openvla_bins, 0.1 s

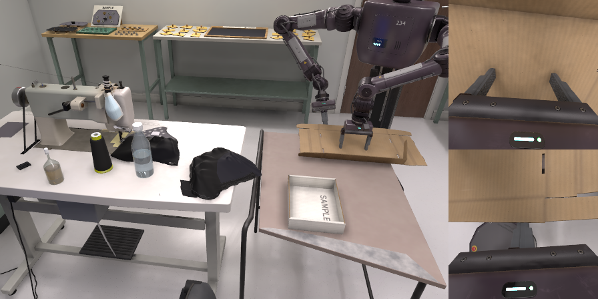R 514 -125 1721, 12 99 -1, -98 12 13, 0. L 581 -15 1527, 0 84 54, -99 -8 13, 100. Base. Camera 1528, 0 -84 -54

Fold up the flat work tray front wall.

128 126 123 137 129 129 0 128 128 128 128 128 128 230 128 128 128
